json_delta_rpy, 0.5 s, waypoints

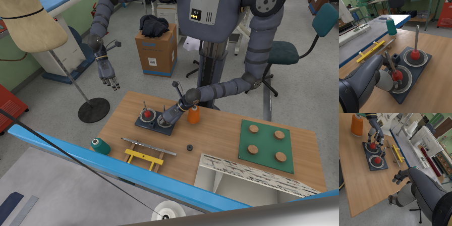R 450 -330 172, 0 0 -100, 57 82 0, 42, tips 15 18 124, 24 75 125, 6 75 125, -10 40 66, -22 39 60. L 431 -21 49, -11 -38 -92, -95 30 -1, 26, tips 15 -25 124, 24 -66 125, 6 -67 124, -10 -43 56, -22 -42 51. Base. Camera 804 303 758, -47 -37 -80, -55 83 -6

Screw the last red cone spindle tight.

{"right": {"position": {"x": 0.4, "y": 0.2, "z": -0.1}, "grip": 0.44, "thumb": {"thumb_x": -0.2, "thumb_y": -0.4, "thumb_z": 0.0}, "ring": {"ring_x": 0.0, "ring_y": 0.0, "ring_z": -0.1}, "little": {"little_x": 0.5, "little_y": 0.1, "little_z": -0.7}}, "left": {"position": {"x": 0.7, "y": 0.9, "z": -0.2}, "rotation": {"roll": 0.0, "pitch": 0.0, "yaw": -12.4}, "grip": 0.12, "thumb": {"thumb_x": 1.8, "thumb_y": -19.5, "thumb_z": -5.2}, "index": {"index_x": -1.4, "index_y": 10.9, "index_z": -2.9}, "middle": {"middle_x": -0.1, "middle_y": 6.7, "middle_z": -2.1}, "ring": {"ring_x": -0.2, "ring_y": 0.2, "ring_z": -0.1}, "little": {"little_x": 0.6, "little_y": 0.8, "little_z": 0.4}}, "base": {"forward": -0.1, "left": 0.0, "turn_left": 0.0}}
